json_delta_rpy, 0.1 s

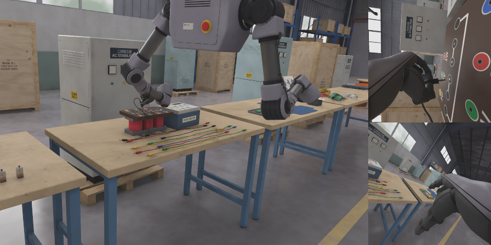R 511 -172 283, 42 43 -80, 61 51 60, 72, tips 15 -12 123, 26 105 125, 5 44 74, -11 40 66, -27 38 60. L 198 626 177, -49 59 -64, -58 -77 -26, 3, tips 14 -30 109, 21 -50 111, 5 -46 62, -12 -43 56, -28 -41 50. Base. Camera -1001 -738 552, 74 62 -26, 65 -75 7

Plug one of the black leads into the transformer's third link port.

{"left": {"position": {"x": 0.5, "y": 1.2, "z": -3.0}, "grip": 0.00}}
